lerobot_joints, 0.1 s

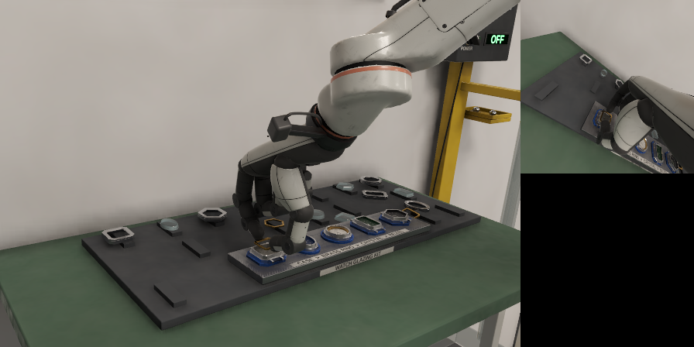R joints -62 29 104 -63 34 78, 429 539 43, 0 0 -100, 94 35 0, 11, tips 25 44 155, 25 88 157, 9 64 89, -14 61 79, -32 59 72. Torso joints 523. Base. Camera -233 758 370, 91 -28 -30, -28 -96 5
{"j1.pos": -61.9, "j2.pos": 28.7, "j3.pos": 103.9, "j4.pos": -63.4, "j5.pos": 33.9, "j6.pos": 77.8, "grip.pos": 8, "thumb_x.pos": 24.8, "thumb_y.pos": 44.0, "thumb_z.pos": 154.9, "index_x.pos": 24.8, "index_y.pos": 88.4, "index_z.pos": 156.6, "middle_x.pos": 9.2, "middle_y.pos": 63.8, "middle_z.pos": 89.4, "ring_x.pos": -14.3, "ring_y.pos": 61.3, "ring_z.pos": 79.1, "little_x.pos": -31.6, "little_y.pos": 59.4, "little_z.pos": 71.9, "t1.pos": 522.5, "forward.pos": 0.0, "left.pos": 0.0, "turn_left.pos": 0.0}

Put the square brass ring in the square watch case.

{"j1.pos": -61.9, "j2.pos": 29.0, "j3.pos": 104.0, "j4.pos": -63.9, "j5.pos": 33.6, "j6.pos": 78.5, "grip.pos": 0, "thumb_x.pos": 25.2, "thumb_y.pos": 49.8, "thumb_z.pos": 152.7, "index_x.pos": 25.8, "index_y.pos": 82.5, "index_z.pos": 154.2, "middle_x.pos": 9.2, "middle_y.pos": 63.8, "middle_z.pos": 89.3, "ring_x.pos": -14.5, "ring_y.pos": 61.6, "ring_z.pos": 78.6, "little_x.pos": -30.4, "little_y.pos": 59.4, "little_z.pos": 72.6, "t1.pos": 522.5, "forward.pos": 0.0, "left.pos": 0.0, "turn_left.pos": 0.0}
